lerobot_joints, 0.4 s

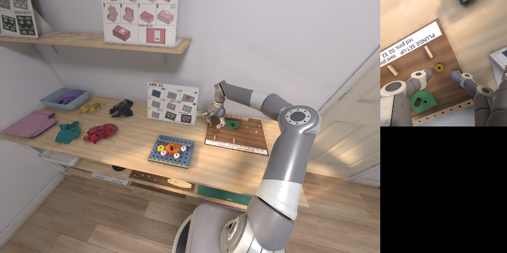R joints 25 59 67 81 -80 88 -42, 685 145 109, 1 3 -100, 50 87 3, 38, tips 0 -37 176, 30 123 158, 0 25 177, -30 123 158. Torso joints 649. Base. Camera 18 174 759, 67 15 -72, 21 -98 0
{"j1.pos": 25.3, "j2.pos": 59.3, "j3.pos": 67.4, "j4.pos": 80.6, "j5.pos": -79.9, "j6.pos": 88.3, "j7.pos": -41.9, "grip.pos": 25, "thumb_x.pos": 0.0, "thumb_y.pos": -36.7, "thumb_z.pos": 175.6, "index_x.pos": 30.3, "index_y.pos": 123.4, "index_z.pos": 158.2, "middle_x.pos": 0.0, "middle_y.pos": 24.9, "middle_z.pos": 177.1, "ring_x.pos": -30.3, "ring_y.pos": 123.4, "ring_z.pos": 158.2, "t1.pos": 649.2, "forward.pos": 0.0, "left.pos": 0.0, "turn_left.pos": 0.0}

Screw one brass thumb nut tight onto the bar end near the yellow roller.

{"j1.pos": 25.9, "j2.pos": 61.0, "j3.pos": 66.0, "j4.pos": 79.2, "j5.pos": -80.3, "j6.pos": 86.9, "j7.pos": -48.2, "grip.pos": 25, "thumb_x.pos": 0.0, "thumb_y.pos": -32.9, "thumb_z.pos": 175.8, "index_x.pos": 30.3, "index_y.pos": 123.8, "index_z.pos": 157.4, "middle_x.pos": 0.0, "middle_y.pos": 28.2, "middle_z.pos": 177.8, "ring_x.pos": -30.3, "ring_y.pos": 123.9, "ring_z.pos": 157.3, "t1.pos": 649.2, "forward.pos": 0.0, "left.pos": 0.0, "turn_left.pos": 0.0}
